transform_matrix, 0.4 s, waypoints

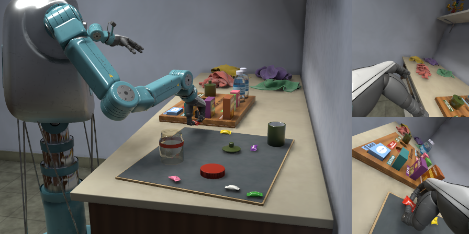R 508 -188 27, 0 0 -100, 86 51 0, 6, tips 18 31 107, 19 61 108, 6 44 64. L 429 430 247, 71 -41 -57, -50 -86 0, 96, tips 15 12 123, 21 -106 124, 4 -106 125. Base. Camera 4 -1550 484, 29 92 -28, 95 -30 -2
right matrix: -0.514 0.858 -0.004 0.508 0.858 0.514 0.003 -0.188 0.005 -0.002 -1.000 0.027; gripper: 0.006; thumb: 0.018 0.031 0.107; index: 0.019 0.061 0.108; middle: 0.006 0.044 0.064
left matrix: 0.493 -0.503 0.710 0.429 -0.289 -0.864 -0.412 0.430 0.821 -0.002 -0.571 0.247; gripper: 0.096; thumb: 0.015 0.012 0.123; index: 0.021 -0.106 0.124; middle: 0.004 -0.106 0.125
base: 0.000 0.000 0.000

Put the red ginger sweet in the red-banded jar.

right matrix: -0.436 0.900 -0.003 0.488 0.900 0.436 0.003 -0.220 0.004 -0.001 -1.000 0.040; gripper: 0.000; thumb: 0.018 0.032 0.105; index: 0.019 0.057 0.106; middle: 0.006 0.045 0.063
